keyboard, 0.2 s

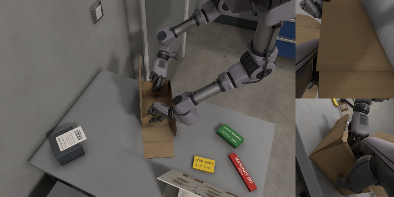R -11 970 854, -45 86 -24, 8 -23 -97, 31, tips 15 32 124, 23 78 126, 5 79 125, -11 40 63, -27 38 60. L -34 989 661, -67 73 -14, 33 12 -94, 0, tips 11 -39 124, 21 -51 125, 5 -50 124, -12 -43 55, -28 -41 51. Base. Camera 1012, -4 78 62, 100 5 0

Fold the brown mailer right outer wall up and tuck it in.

R> x3 thumb 0 2 0 L> r7 s1
